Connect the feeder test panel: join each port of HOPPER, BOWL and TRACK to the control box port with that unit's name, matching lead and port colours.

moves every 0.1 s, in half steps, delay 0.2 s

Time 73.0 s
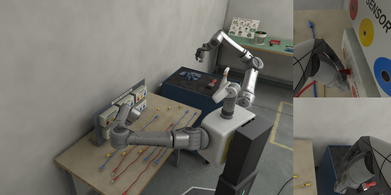C533 R603678657484599495467500594009t517532622i518569624m506547580r490543572e694669616 L445774553466577554548466581000t518461622i519438623m507451568r488453560e463706467

L520472490498506501500t500502500
L525466486498512504500t499505500i500497499m500500501r500500501
L529468485498520504500t499505500i499496499m500501506r500502505
L539478492495528504500t499504500i499496500r500501505
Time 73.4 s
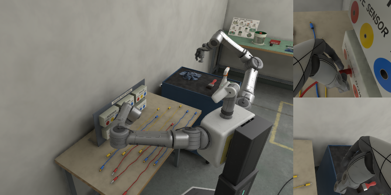C533 R602679657484599494467500594009t517532622i518569624m506547580r490543572e694669615 L447771553466577554550466580003t518462622i519434624m507451568r488453560e463704466

L554490504494534505500m499500506r500501506
L566500517495536506500m499500506r501501505
L578508528496536505500m500501505r501501505
L584512533496536505500m500501504r500502504
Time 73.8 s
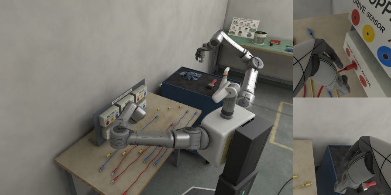C533 R603678657484599495467500594009t517532622i518569624m506547580r490543572e694669615 L456766552475578557566470569009t517467622i518431623m507452574r488454565e464701462

L586514532498536507500m500500502r500501502e500510548
L586514532498538507500
L586514532495538506500
L584514533495536506500
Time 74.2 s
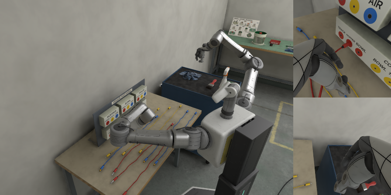C533 R603679657484599494467500594009t517532622i518569624m506547580r490543572e694669616 L473769558486578560583476550009t517467622i518431623m507453580r489457571e463703469

L584514533498536507500
L584514533499536506500
L586514532501536507500
L586514532501536507500
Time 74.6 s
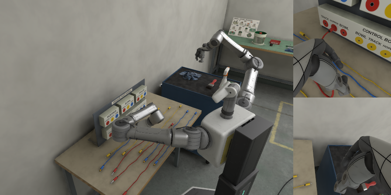C533 R603679657484599494467500594009t517532622i518569624m506547580r490543572e694669616 L492772566499580560595482526009t517467622i518431623m507453580r489457571e464706481

L586514532501538507500
L585514535502538506500e517514561
L585514535502536506500e519512564
L584514533501536507500
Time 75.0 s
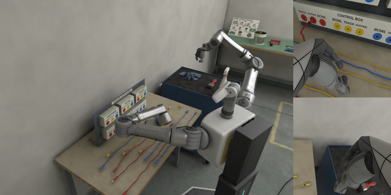C533 R603679657484599494467500594009t517532622i518569624m506547580r490543572e694669615 L511776573511580558599487499009t517467622i518431623m507453580r489457571e467711494

L583514532502536509500
L580514531503536508500
L575514531502536506500
L565514525504536505500
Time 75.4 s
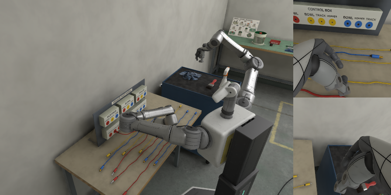C533 R603679657484599494467500594009t517532622i518569624m506547580r490543572e694669615 L530779581521581555596493473009t517467622i518431623m507453580r489457571e472714508

L554514521504534505500
L539512515504528505500
L526506508502520503500
L512502503503512500500
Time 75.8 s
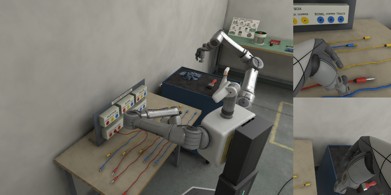C533 R603679657484599494467500594009t517532622i518569624m506547580r490543572e694669615 L544783587531581549586499449009t517467622i518431623m507453580r489457571e476716517

L504500499
hold
hold
hold
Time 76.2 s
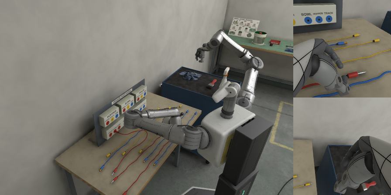C533 R603679657484598494467500594009t517532622i518569624m506547580r490543572e694669615 L548784589535581547580501440009t517467622i518431623m507453580r489457571e477716518

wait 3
L501504504
L503512513500502500500
L508520524
L512524531500502500500
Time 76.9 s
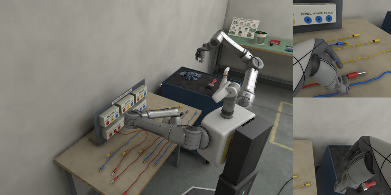C533 R603679657484598494467500594009t517532622i518569624m506547580r490543572e694669615 L549785590535581547580500440009t517467622i518431623m507453580r489457571e477717518

L510524525
L505522516
L501520507
L498516501
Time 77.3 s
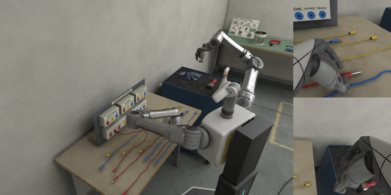C533 R603679657484598494467500594009t517532622i518569624m506547580r490543572e694669615 L551790596535581546579500439009t517467622i518431623m507453580r489457571e480721521

L499512498
L500510497
hold
Lt500501501
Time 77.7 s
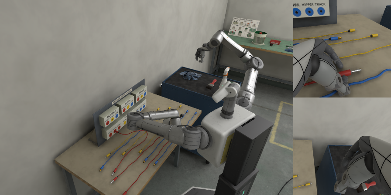C533 R603679657484598494467500594009t517532622i518569624m506547580r490543572e694669615 L551793597536581547579500439010t517468622i518431623m507453580r489457571e480723522

Lt500499500i500502499
L499504498t500495499i500506498m500500497r500500498
L499504498500500500500t500492498i501509497r500500497
Lt500491498m500500496r500500497
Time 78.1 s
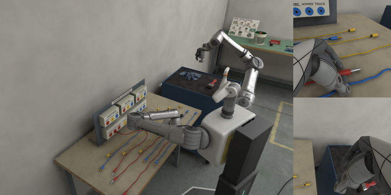C533 R603679657484598494467500594009t517532622i518569624m506547580r490543572e694669616 L551793597536581547579500439009t517467621i518431623m507453580r489457571e480724522

Lt499502501i499495502m500500502r500500502
Lt499502502i499496503m500500504
Lt500499501i500500501m500500502r500500501
Lt500497500i501504499m500500497r500500497
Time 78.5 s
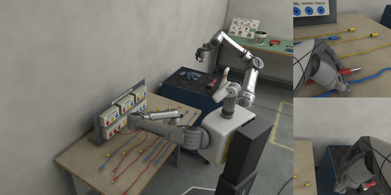C533 R603679657484598494467500594009t517532622i518569624m506547580r490543572e694669616 L551794597536581546579500439005t517465621i519434622m507453578r489457570e480724522

hold
Lt500496499i500503499m500500497r500500497
Lm500500497r500500497
Lt500497500m500500497r500500497
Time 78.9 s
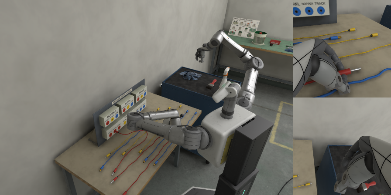C533 R603679657484598494467500594009t517532622i518569624m506547580r490543572e694669616 L551793597536581546579500439004t517465621i519437622m507453576r489457568e480724522

Lt500496500m500500497r500499497
Lm500500497
Lt500496500r500499498
Lm500499498r500499498
